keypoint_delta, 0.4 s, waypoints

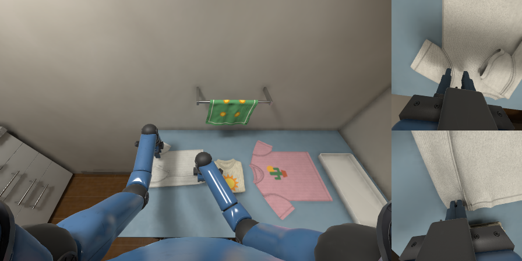R 34 849 325, 0 100 0, 1 0 100, 4. L -228 819 467, 0 100 0, -1 0 -100, 28. Base. Head 0 52. Camera 866, 0 78 62, 100 0 0

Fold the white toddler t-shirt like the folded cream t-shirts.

R498501480500501495500501504 L500500500 B500500500 E500501
